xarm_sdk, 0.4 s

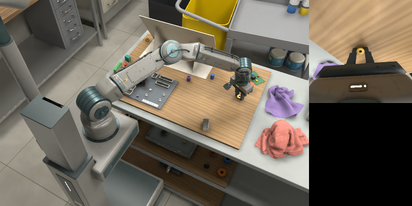R 594 -475 27, 14 -7 -99, 48 88 1, 25. Base. Camera -474 -606 1180, 55 33 -77, 48 -88 -3
arm.set_servo_cartesian([594.2, -474.9, 27.1, 179.6, 8.7, 151.4])
arm.set_gripper_position(191)
base.move(0.0, 0.0, 0.0)

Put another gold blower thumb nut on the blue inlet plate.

arm.set_servo_cartesian([591.3, -450.8, 61.1, 179.6, 8.7, 152.9])
arm.set_gripper_position(117)
